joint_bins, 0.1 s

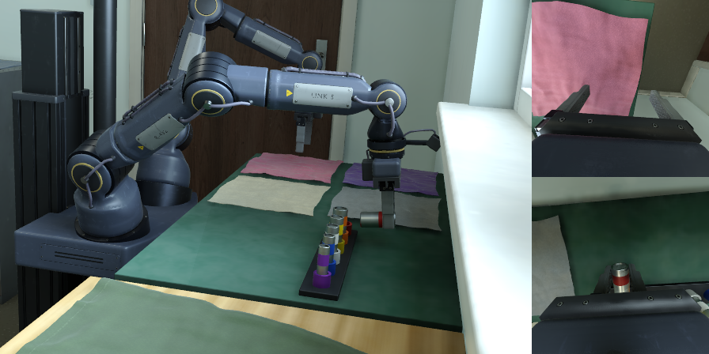R joints 5 50 21 47 -37 81 -170, 656 -237 830, 13 0 -99, 2 -100 0, 29. L joints 11 8 -5 100 -20 67 -9, 391 371 830, 0 0 -100, 0 100 0, 110. Torso joints 312. Base. Camera 678 -1469 1206, -20 95 -25, 97 22 6

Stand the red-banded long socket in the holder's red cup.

130 120 129 142 127 115 132 0 128 128 128 128 128 128 128 255 128 128 128 128
